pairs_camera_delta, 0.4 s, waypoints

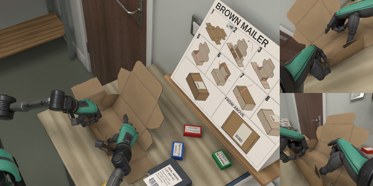R -88 139 1522, -36 -7 93, 55 -82 15, 70, tips 14 -10 123, 15 106 124, 6 44 74, -10 40 66, -22 39 60. L -193 122 1552, 3 66 75, -85 41 -33, 0, tips 18 -35 105, 20 -49 106, 7 -45 62, -10 -42 56, -22 -42 51. Base. Camera 2083, -1 -67 -74

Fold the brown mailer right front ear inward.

R: position x=+25 y=+3 z=+0 rotation rx=+0.0 ry=-0.2 rz=+0.2 grip=-1 thumb thumb_x=+2 thumb_y=+1 thumb_z=+0 index index_x=+0 index_y=+0 index_z=+0 middle middle_x=+0 middle_y=+0 middle_z=+0 ring ring_x=+0 ring_y=+0 ring_z=+0 little little_x=+1 little_y=+0 little_z=+0 | L: position x=+1 y=+7 z=+10 rotation rx=+0.1 ry=-0.5 rz=+0.3 thumb thumb_x=+1 thumb_y=-12 thumb_z=-7 index index_x=+2 index_y=+13 index_z=-8 middle middle_x=+0 middle_y=+0 middle_z=+0 ring ring_x=+0 ring_y=+0 ring_z=+0 little little_x=+0 little_y=+0 little_z=+0 | base forward=+0 left=+0 turn_left=+0.0
